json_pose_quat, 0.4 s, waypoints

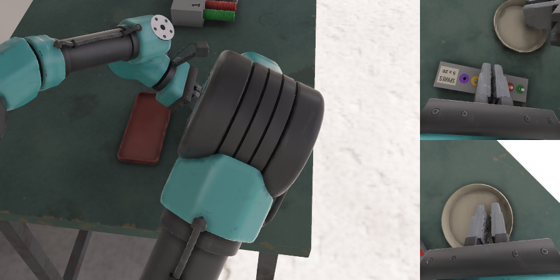R 684 -367 26, 61 -37 -70, -51 -86 1, 9. L 751 -230 43, 1 -74 -67, -100 -2 0, 4. Camera 68 -380 804, 61 13 -78, 17 -99 -3
{"right": {"position": [0.684, -0.367, 0.026], "rotation": [0.106, 0.890, -0.243, 0.370], "gripper": 0.009}, "left": {"position": [0.751, -0.230, 0.043], "rotation": [0.286, 0.651, -0.641, 0.290], "gripper": 0.004}}

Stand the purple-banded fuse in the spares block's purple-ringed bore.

{"right": {"position": [0.684, -0.368, 0.026], "rotation": [0.106, 0.891, -0.243, 0.369], "gripper": 0.000}, "left": {"position": [0.751, -0.230, 0.041], "gripper": 0.000}}
